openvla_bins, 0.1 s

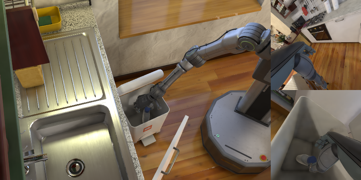R 67 136 2190, 14 41 90, -98 18 7, 72, tips 18 11 148, 25 101 149, 5 100 149, -15 101 145, -33 109 129. L 963 279 1091, -3 50 86, 48 -75 46, 114, tips 18 13 147, 25 -124 148, 5 -124 149, -15 -125 145, -33 -123 122. Camera 2241, 4 -51 -86

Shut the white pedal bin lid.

127 125 113 128 128 128 162 128 128 128 128 128 128 128 128 128 128 128 128 128 128 128 128 128 128 128 128 128 255 128 128 128 128 128 128 128 128 128 128 128 128 128 128 128
